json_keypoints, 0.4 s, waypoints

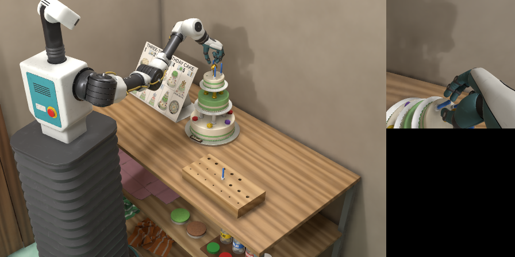R 708 -241 375, 5 1 -100, 81 -59 3, 19, tips 15 30 124, 24 64 125, 7 64 125, -10 41 66, -22 39 59. Base. Camera -1126 -1283 1443, 70 44 -57, 53 -85 0
{"arm": {"points": [701.9, -241.7, 494.4, 691.8, -229.2, 373.9, 723.5, -252.3, 375.2], "thumb": [14.8, 29.8, 124.2], "index": [23.8, 64.2, 125.3], "middle": [6.5, 63.9, 124.9], "ring": [-9.8, 40.5, 65.5], "little": [-21.6, 38.9, 59.4]}, "base": [0.0, 0.0, 0.000]}

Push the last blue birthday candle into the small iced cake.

{"arm": {"points": [661.7, -271.3, 530.9, 650.8, -257.8, 410.4, 682.0, -284.5, 411.6], "thumb": [14.9, 28.7, 124.2], "index": [23.8, 65.2, 125.3], "middle": [6.5, 64.7, 124.9], "ring": [-9.8, 39.8, 65.9], "little": [-21.6, 39.2, 59.6]}}
